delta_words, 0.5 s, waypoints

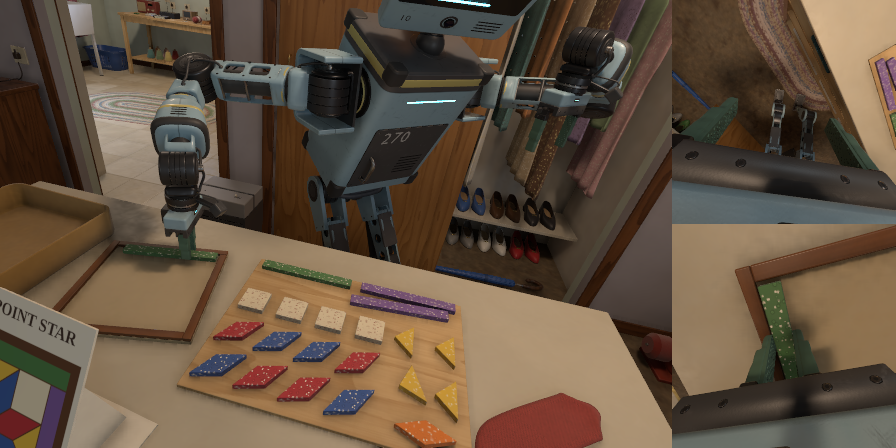R -285 552 712, -1 100 1, -1 1 -100, 23. L 526 250 848, 0 100 0, -85 0 -52, 110. Base. Camera 1362, 6 53 85, 99 -11 0

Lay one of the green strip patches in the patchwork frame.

R away 1 close 3 L right 0 B500500500
